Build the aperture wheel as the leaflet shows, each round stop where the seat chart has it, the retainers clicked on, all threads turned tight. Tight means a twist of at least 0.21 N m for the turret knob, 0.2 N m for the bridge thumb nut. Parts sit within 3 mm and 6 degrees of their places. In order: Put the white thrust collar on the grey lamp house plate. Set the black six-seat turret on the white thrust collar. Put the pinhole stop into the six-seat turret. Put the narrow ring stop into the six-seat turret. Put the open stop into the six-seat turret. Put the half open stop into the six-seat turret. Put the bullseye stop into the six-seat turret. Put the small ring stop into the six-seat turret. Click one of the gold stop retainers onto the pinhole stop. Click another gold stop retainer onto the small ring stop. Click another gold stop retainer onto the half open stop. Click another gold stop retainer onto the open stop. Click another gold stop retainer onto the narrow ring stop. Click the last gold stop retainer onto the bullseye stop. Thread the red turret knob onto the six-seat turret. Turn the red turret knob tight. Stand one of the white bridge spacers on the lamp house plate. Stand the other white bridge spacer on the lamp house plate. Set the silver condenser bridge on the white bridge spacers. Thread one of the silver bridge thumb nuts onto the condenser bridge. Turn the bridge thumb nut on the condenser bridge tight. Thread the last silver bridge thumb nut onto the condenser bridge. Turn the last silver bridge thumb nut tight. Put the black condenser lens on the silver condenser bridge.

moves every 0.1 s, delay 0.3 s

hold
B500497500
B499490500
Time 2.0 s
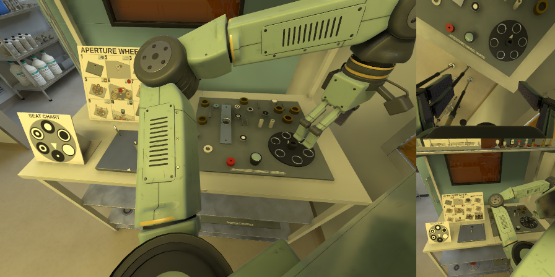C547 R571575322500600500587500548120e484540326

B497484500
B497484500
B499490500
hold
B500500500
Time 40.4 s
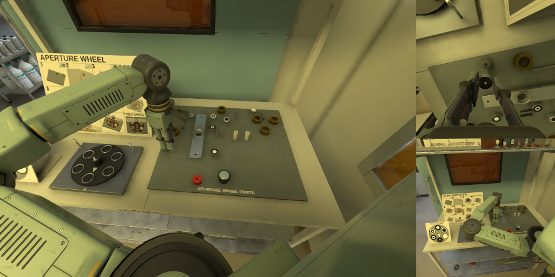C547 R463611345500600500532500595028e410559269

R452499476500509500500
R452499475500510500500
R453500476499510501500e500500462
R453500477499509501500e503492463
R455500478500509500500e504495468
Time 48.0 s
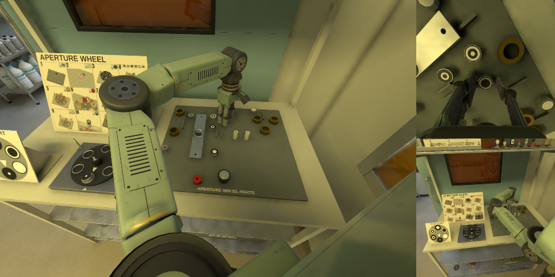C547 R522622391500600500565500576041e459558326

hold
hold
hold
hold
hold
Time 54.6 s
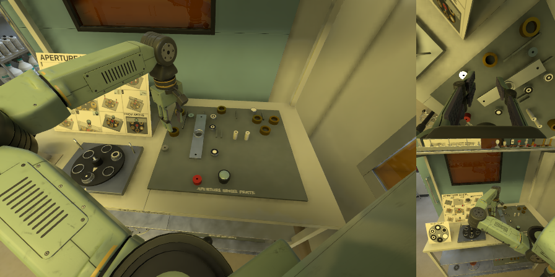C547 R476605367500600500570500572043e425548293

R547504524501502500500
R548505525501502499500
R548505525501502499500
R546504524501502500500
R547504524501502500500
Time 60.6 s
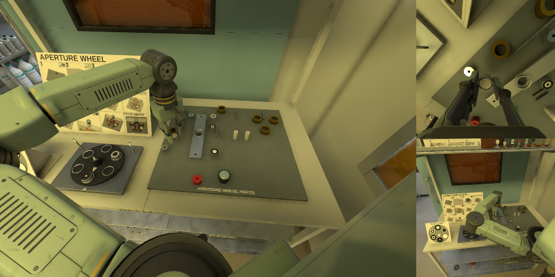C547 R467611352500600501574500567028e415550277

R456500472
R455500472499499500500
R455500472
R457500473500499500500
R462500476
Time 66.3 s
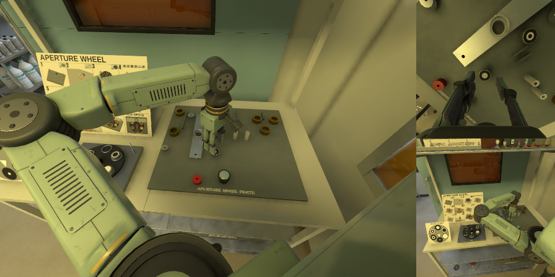C547 R508614346500600500566500575043e429554303

R500512500
R500505500500499500500
R500502500
hold
hold
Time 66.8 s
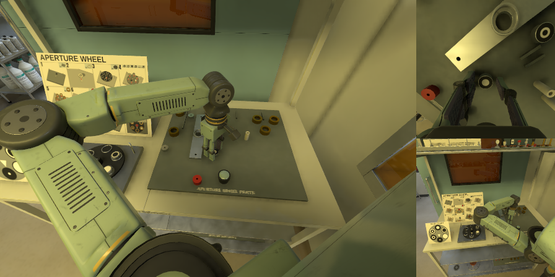C547 R508622346500600500565500576043e428557303

R500500500500500500476
hold
hold
hold
hold
hold
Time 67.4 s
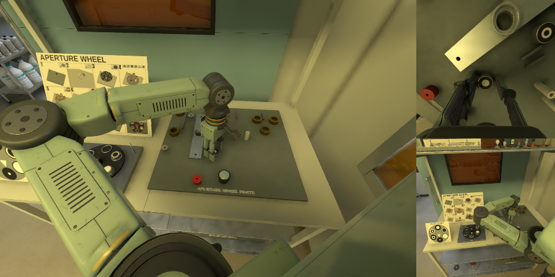C547 R508622346500600500565500576035e428557303

hold
hold
hold
hold
R500490500
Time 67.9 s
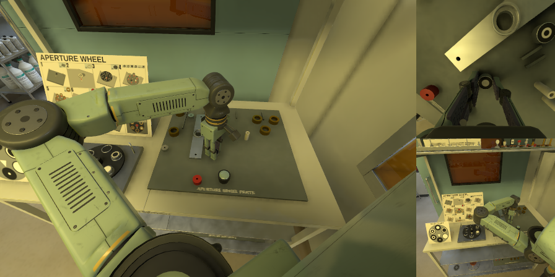C547 R508622346500600500565500576028e428557303

R499479500
R494470500
R487465500
R474472501
R461482501
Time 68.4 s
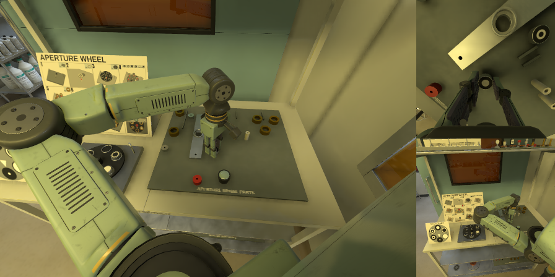C547 R508616345500600500565500576028e428554301

R452491501500501500500
R448496501
R447498501500501501500
R447498501500501501500
R448498501500502501500
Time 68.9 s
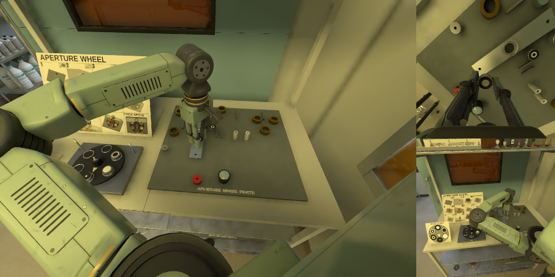C547 R489605346501600500566499575028e418554287

R446498501
R448498501499501501500
R448499501500501501500
R447499501500502501500e495497477
R447498501e498488477
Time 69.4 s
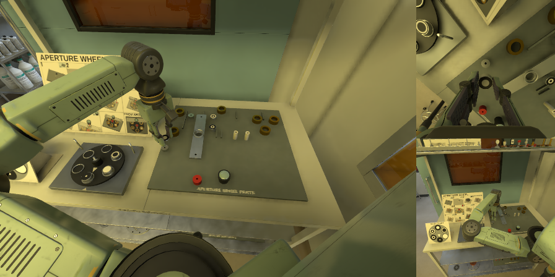C547 R460604346500600500568500574028e410558271

R447497501500501500500e498492481
R448498501500501500500
R448500501500502501500
R452503501
R461510501500501501500
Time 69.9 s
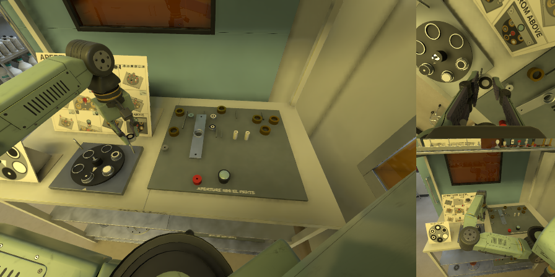C547 R431603346501600500569500572028e408557260

R472517501
R485519501501501501500
R494516501
R499509500
R500503500500500500500
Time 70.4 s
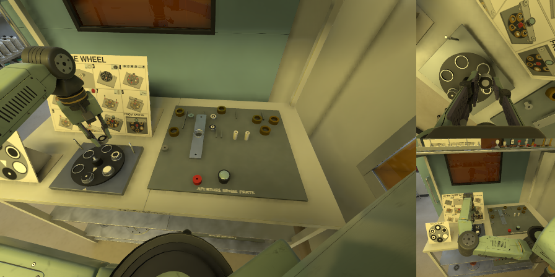C547 R410608347500600499571500570028e407562258

hold
hold
R500507501
R500514501
R500515500
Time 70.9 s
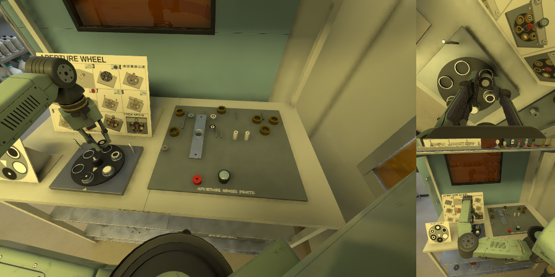C547 R410611347500600500572500570028e406563257

R500511500
R500506500
hold
hold
hold
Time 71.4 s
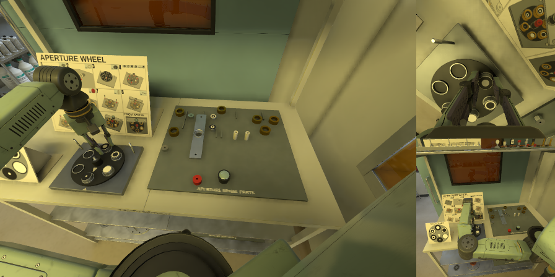C547 R410617347500600500572500570028e406566257

R500500500500500500512
hold
hold
hold
hold
hold
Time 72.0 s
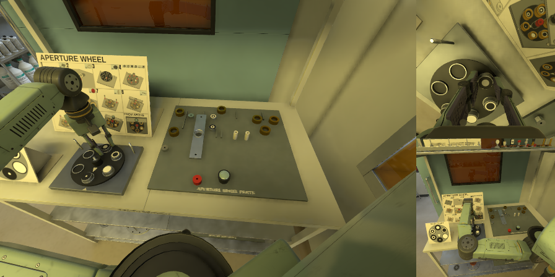C547 R410617347500600500572500570039e406566257

R500494500
R500484500
R503473501
R509464502
R520465504500500500503
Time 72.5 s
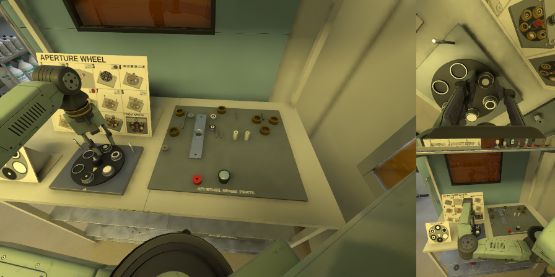C547 R410614347500600500572500570040e406564257

R535476508500499500500
R546489513499497500500
R552497516499494500500
R553502518500491499500
R552504520500489499500
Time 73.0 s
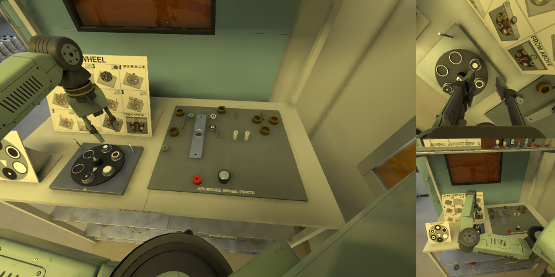C547 R424600351499600500570500571043e409556263

R550505522500489500500
R550506524500489500500
R549507525501489499500
R549508526501489499500
R549508528501489500500
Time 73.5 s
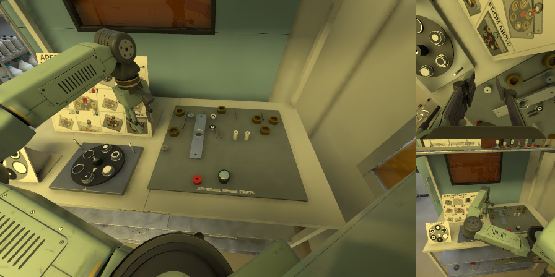C547 R452602362499600499555501584043e415553281

R547508528500489500500
R547508529500489500500
R547509530501489500500
R547509529501489500500
R547509529501489499500
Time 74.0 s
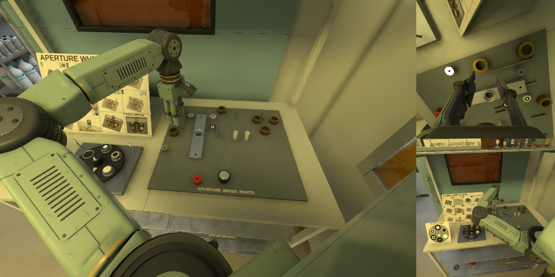C547 R478606377500600499536501593043e429553302

R543508527501489499500
R538507524501489500500
R529506519501491500500
R520505513501494500500
R511503508501497500500
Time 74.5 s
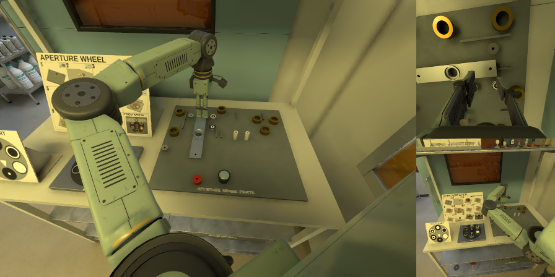C547 R502611392500600499516501599043e449555320

hold
R501500501
hold
hold
R499509499
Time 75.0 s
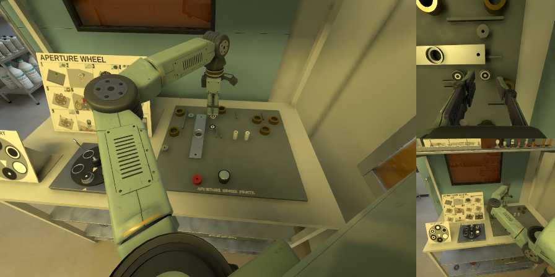C547 R508612396500600500510500599043e454556323

R499518499
R500522499
R501520500
R500512500
R499505500
hold
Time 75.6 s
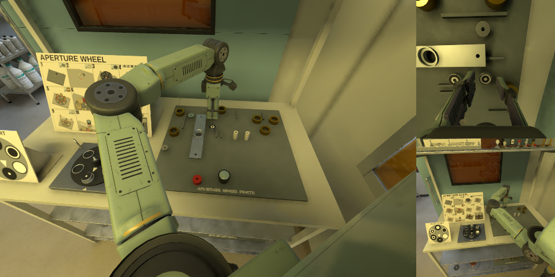C547 R508619396500600500510500599043e453560324

R500501500
R500501500500500500476
R500500500
hold
hold
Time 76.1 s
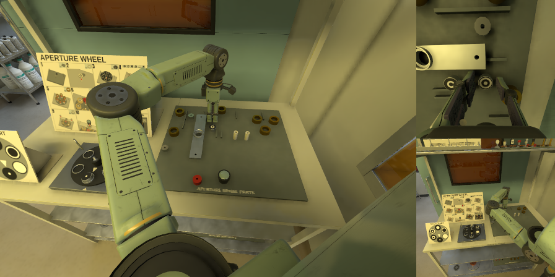C547 R508622396500600500510500599043e453560324

hold
hold
hold
hold
hold
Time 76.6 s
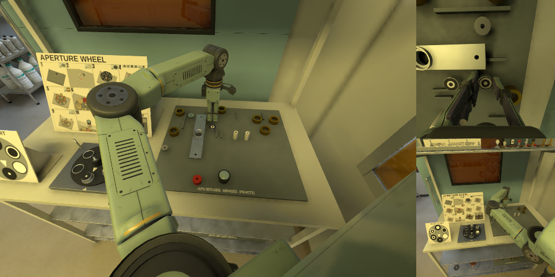C547 R508622396500600500510500599028e453560324

hold
R500490500
R500478500
R499464499
R497459497
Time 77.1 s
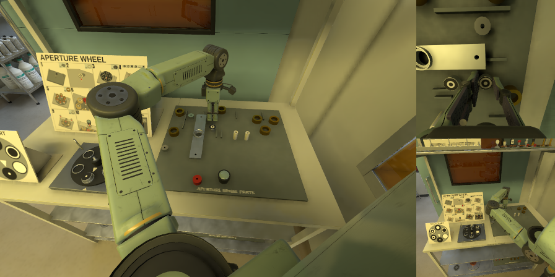C547 R508620396500600500510500599028e453560324

R489460491
R479469483
R467482474499502500500
R460493468499504500500
R456499466499506499500
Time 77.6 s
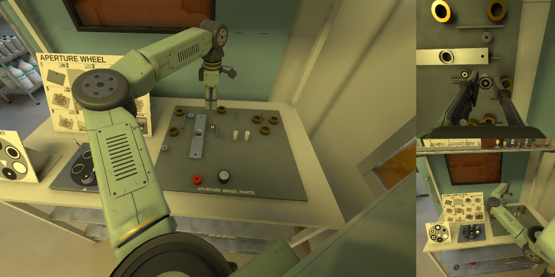C547 R503601392500600500510500599028e450550319

R456501467499507500500
R455501467499508500500
R455502468499508500500e468500460
R453503469499509500500
R453502471499509500500
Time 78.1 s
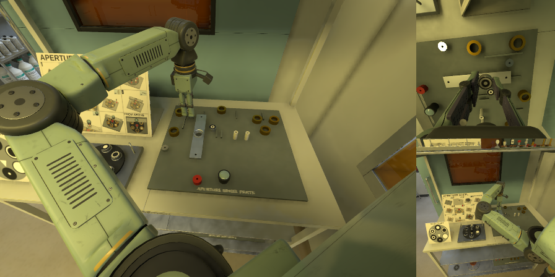C547 R480599374500600501521499598028e429549300

R452503473499508500500
R451504475499508500500
R449505476499509500500
R448505478500509500500
R448505480500508501500
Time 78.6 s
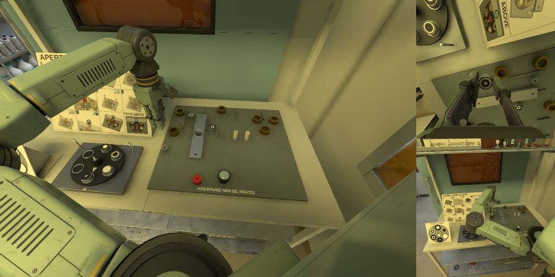C547 R454601358500600500536500593028e415551278

R447506482500508501500
R447507485499508500500
R447507487499508500500
R448507487500508501500
R449508487500508501500
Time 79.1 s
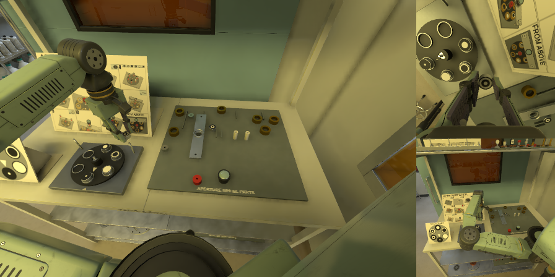C547 R426604348501600500551500586028e408558260

R455508489500508501500
R461509491500507501500
R475510494500505501500
R486510497500503501500
R494506499
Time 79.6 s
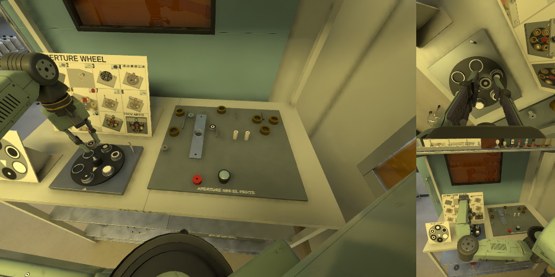C547 R400608341501600500563500578028e406563253

hold
hold
hold
R500507501
R499514501
R499515501
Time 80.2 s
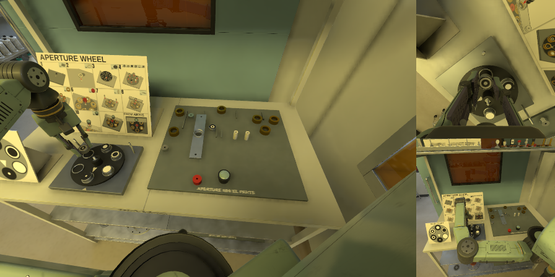C547 R396611340500600500565500576028e406564252

R500511500
R500505500
R500502500
hold
hold
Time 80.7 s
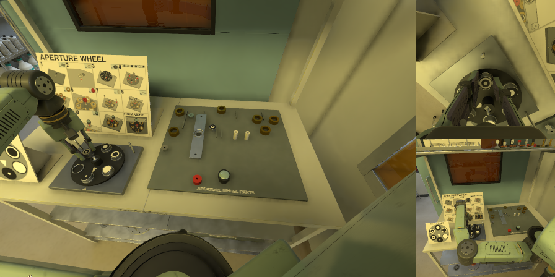C547 R396617341500600500565500576028e405567252

R500500500500501500512
hold
hold
hold
hold
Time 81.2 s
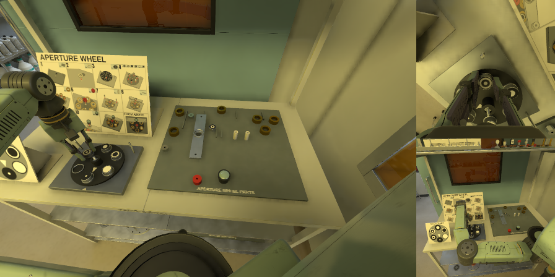C547 R396617341500600500566500575031e405567252

hold
R500499500
R500497500
R500495500
R500492500
R500489500
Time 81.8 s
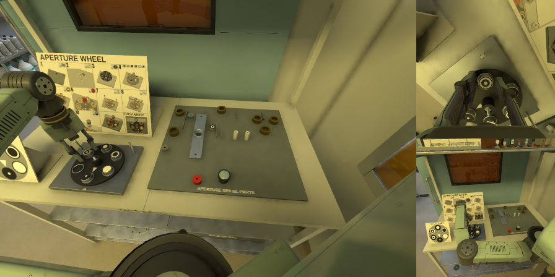C547 R396616341500600500566500575040e405567252

R501487500
R502486501
R504485501
R506485502
R508486503
